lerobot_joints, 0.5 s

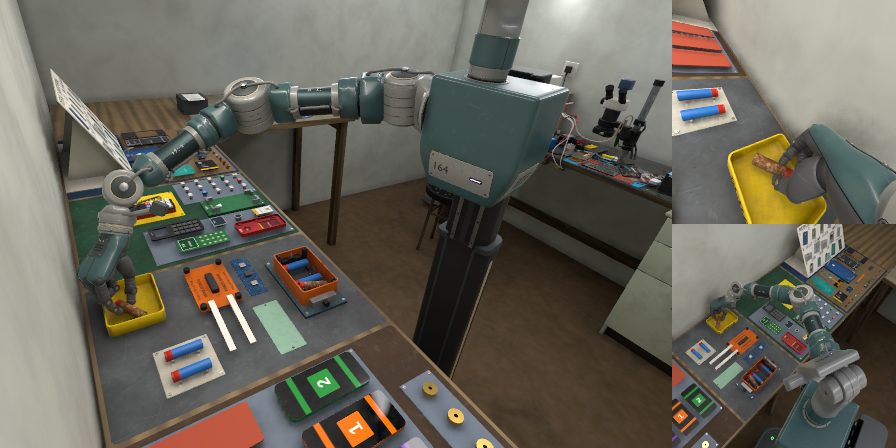R joints 78 53 -103 57 -50 41 143, 643 -338 27, -11 19 -98, 91 40 -2, 5, tips 15 33 124, 15 62 125, 7 45 65, -10 42 58, -21 41 52. Torso joints 743. Base. Camera 792 326 591, -64 -57 -52, -70 71 8
{"j1.pos": 77.8, "j2.pos": 52.8, "j3.pos": -102.8, "j4.pos": 56.6, "j5.pos": -49.6, "j6.pos": 40.9, "j7.pos": 142.8, "grip.pos": 5, "thumb_x.pos": 15.3, "thumb_y.pos": 33.1, "thumb_z.pos": 124.4, "index_x.pos": 15.5, "index_y.pos": 62.0, "index_z.pos": 125.4, "middle_x.pos": 6.6, "middle_y.pos": 44.8, "middle_z.pos": 64.8, "ring_x.pos": -9.7, "ring_y.pos": 41.9, "ring_z.pos": 58.5, "little_x.pos": -21.1, "little_y.pos": 40.5, "little_z.pos": 52.5, "t1.pos": 742.8, "forward.pos": 0.0, "left.pos": 0.0, "turn_left.pos": 0.0}

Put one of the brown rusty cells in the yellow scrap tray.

{"j1.pos": 77.1, "j2.pos": 52.5, "j3.pos": -102.5, "j4.pos": 56.0, "j5.pos": -49.2, "j6.pos": 40.5, "j7.pos": 142.2, "grip.pos": 9, "thumb_x.pos": 15.3, "thumb_y.pos": 30.3, "thumb_z.pos": 124.8, "index_x.pos": 15.4, "index_y.pos": 65.0, "index_z.pos": 125.9, "middle_x.pos": 6.6, "middle_y.pos": 44.7, "middle_z.pos": 64.0, "ring_x.pos": -9.8, "ring_y.pos": 41.9, "ring_z.pos": 58.6, "little_x.pos": -21.2, "little_y.pos": 40.5, "little_z.pos": 51.7, "t1.pos": 742.8, "forward.pos": 0.0, "left.pos": 0.0, "turn_left.pos": 0.0}
